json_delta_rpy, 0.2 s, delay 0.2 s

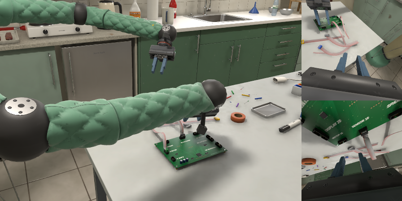R 942 151 66, -18 65 -74, -96 -26 1, 41. L 792 410 147, -14 -78 -61, -98 18 0, 28. Camera 882 -697 536, -10 90 -43, 99 11 1

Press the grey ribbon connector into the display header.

{"right": {"position": {"x": -2.5, "y": 12.7, "z": -13.3}, "rotation": {"roll": -1.2, "pitch": 2.8, "yaw": -2.9}, "grip": 0.35}, "left": {"position": {"x": -0.1, "y": 0.5, "z": -0.1}}}
